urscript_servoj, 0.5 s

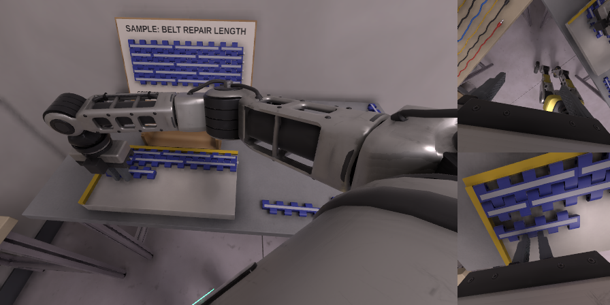R joints 70 -5 -79 58 66 -90 96, 486 62 52, 0 0 -100, -58 -81 0, 17. L joints -4 112 42 123 -50 105 -132, 270 300 371, 0 0 -100, 0 -100 0, 110. Torso joints 466. Base. Head -32 51. Camera 105 -40 484, 54 -33 -78, -53 -85 0
servoj([1.2175, -0.0790, -1.3799, 1.0091, 1.1593, -1.5626, 1.6779]) # right
rq_move(216) # right
servoj([-0.0766, 1.9543, 0.7257, 2.1518, -0.8775, 1.8348, -2.3054]) # left
rq_move(0) # left
set_torso([0.466])
set_base([0.000, 0.000, 0.0000])
set_head([-0.5540, 0.8886])

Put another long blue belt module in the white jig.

servoj([1.2180, -0.0884, -1.3741, 0.9667, 1.1638, -1.5512, 1.6452]) # right
rq_move(254) # right
set_base([0.000, 0.000, 0.0004])
set_head([-0.5518, 0.8885])
